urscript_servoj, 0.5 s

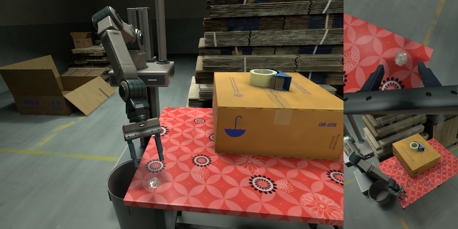R joints -3 70 28 67 131 -17 19, 783 256 827, 49 28 -83, 50 -87 0, 68. Torso joints 559. Camera 1268 409 1214, -89 -14 -43, -14 99 -4
servoj([-0.0460, 1.2260, 0.4973, 1.1665, 2.2951, -0.3040, 0.3256])
rq_move(97)
set_torso([0.559])

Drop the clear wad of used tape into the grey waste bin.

servoj([-0.0705, 1.4146, 0.5860, 0.9082, 2.2945, -0.3859, 0.2114])
